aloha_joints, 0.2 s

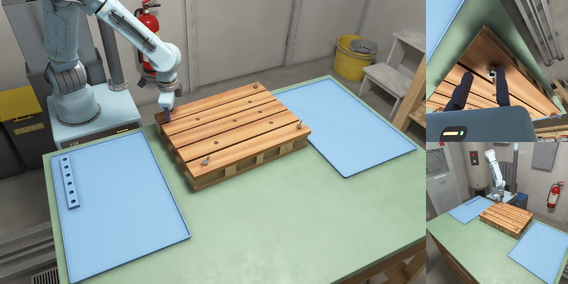R joints -14 22 40 121 -33 50 -9, 341 289 97, -1 1 -100, -88 47 1, 44. Torso joints 487. Base. Camera 1233 39 821, -66 30 -69, 41 91 0
[-0.237, 0.392, 0.691, 2.118, -0.581, 0.869, -0.152, 0.61, 0.487, 0.000, 0.000, 0.000]

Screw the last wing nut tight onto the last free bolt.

[-0.239, 0.386, 0.697, 2.101, -0.578, 0.895, -0.164, 0.61, 0.487, 0.000, 0.000, 0.000]
